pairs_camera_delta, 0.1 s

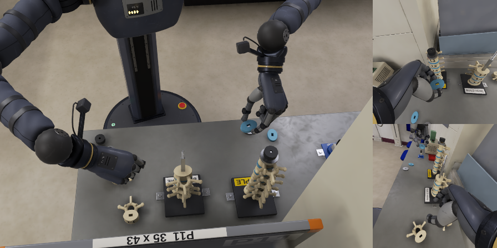R -144 97 869, 12 20 97, 95 25 -17, 25, tips 15 19 124, 15 75 125, 6 43 74, -10 40 66, -22 39 60. L 163 -1 865, -41 68 61, -47 -73 49, 16, tips 15 -25 124, 15 -68 126, 7 -44 67, -10 -41 59, -22 -41 54. Base. Camera 926, 1 -57 -82

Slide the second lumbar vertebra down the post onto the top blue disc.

R: position x=-21 y=+3 z=+19 rotation rx=-0.4 ry=-8.7 rz=-12.8 grip=-1 thumb thumb_x=+0 thumb_y=+0 thumb_z=+0 index index_x=+0 index_y=-1 index_z=+0 middle middle_x=+0 middle_y=+0 middle_z=+0 ring ring_x=+0 ring_y=+0 ring_z=+0 little little_x=+0 little_y=+0 little_z=+0 | L: position x=-45 y=+5 z=-43 rotation rx=-0.2 ry=+3.3 rz=+4.7 grip=-14 thumb thumb_x=+0 thumb_y=-5 thumb_z=-1 index index_x=+1 index_y=+5 index_z=-1 middle middle_x=+0 middle_y=+0 middle_z=+0 ring ring_x=+0 ring_y=+0 ring_z=+0 little little_x=+1 little_y=+0 little_z=-1 | base forward=+0 left=+0 turn_left=+0.0
